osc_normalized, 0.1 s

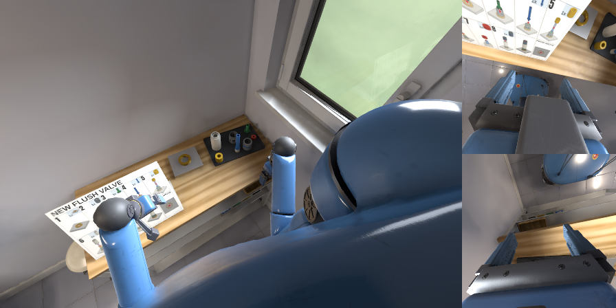R 319 -372 209, 0 0 -100, 0 100 0, 94. L 400 118 304, 33 -10 -94, 9 -99 14, 94. Base. Camera 87 -30 944, 48 -28 -83, -50 -87 0

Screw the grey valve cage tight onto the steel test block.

[0.001, -0.002, -0.001, 0.000, 0.000, 0.000, -1.00, 0.001, -0.002, 0.000, 0.000, 0.000, 0.000, -1.00, 0.097, -0.144, 0.038]
